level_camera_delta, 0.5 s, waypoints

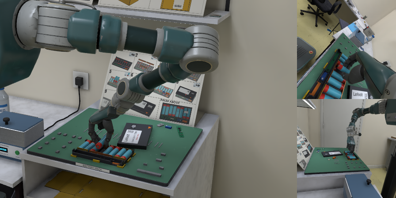R -126 619 1269, 5 99 11, -93 1 36, 14, tips 15 33 124, 23 62 125, 6 61 125, -10 43 56, -22 42 51. Base. Camera 677, 2 34 94, 100 -4 0

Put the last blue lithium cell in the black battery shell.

R500508500502496501486t501513496i499493498m500494498r500500500l500500500 B500500500
